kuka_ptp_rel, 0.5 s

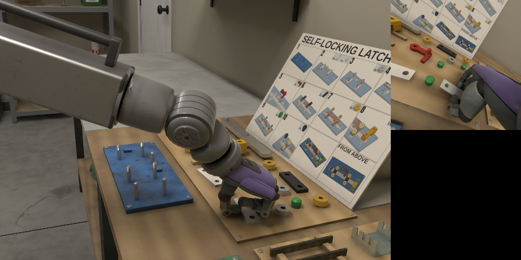R joints -42 73 210 23 -39 -24, 568 560 -4, -11 8 -99, 57 82 0, 4, tips 18 30 104, 18 65 105, 6 33 78, -8 30 70, -17 31 62. Torso joints 705. Base. Camera 907 59 376, -64 68 -35, 72 69 3

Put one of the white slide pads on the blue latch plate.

PTP_REL {A1 -0.44, A2 3.53, A3 -17.7, A4 -3.05, A5 -2.67, A6 4.71}
GRIP(0.6)
SET_thumb({thumb_x 0.2, thumb_y 0.9, thumb_z 0.1})
SET_index({index_x 0.3, index_y -0.6, index_z -0.4})
SET_middle({middle_x 0.1, middle_y 0.8, middle_z -1.4})
SET_ring({ring_x 0.1, ring_y -0.1, ring_z -1.2})
